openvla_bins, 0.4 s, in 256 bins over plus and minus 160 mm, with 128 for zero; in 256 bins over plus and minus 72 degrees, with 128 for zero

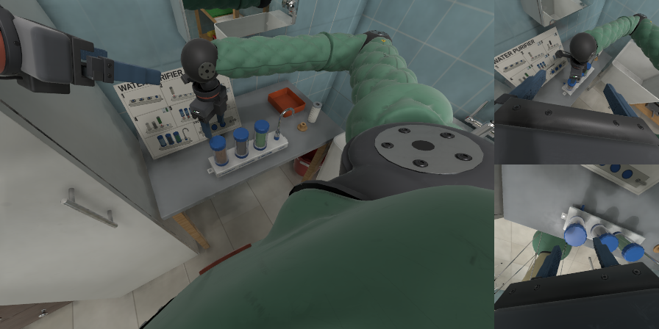R -103 -118 599, 0 54 84, 47 -74 48, 61. L -192 -154 294, 40 -26 88, 87 41 -27, 110. Camera 666, 0 -55 -83

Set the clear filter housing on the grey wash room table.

129 145 148 130 134 137 163 128 128 128 128 128 128 255
